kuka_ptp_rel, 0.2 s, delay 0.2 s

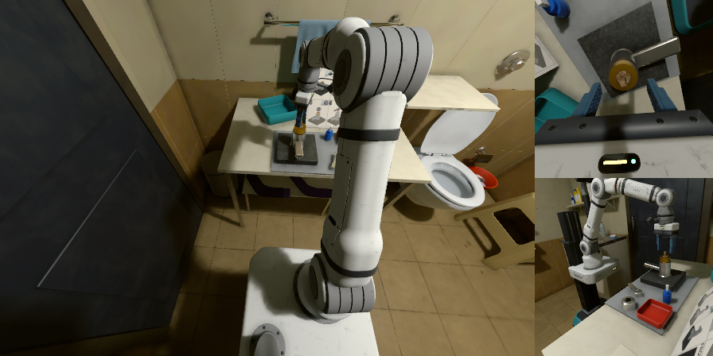R joints -6 27 84 0 69 -66, 631 60 186, 0 0 -100, -95 31 0, 68. Torso joints 379. Base. Camera -2 155 622, 59 4 -80, 7 -100 0

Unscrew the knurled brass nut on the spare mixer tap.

PTP_REL {A1 0.05, A2 0.41, A3 0.78, A4 0.00, A5 -1.19, A6 -0.06}
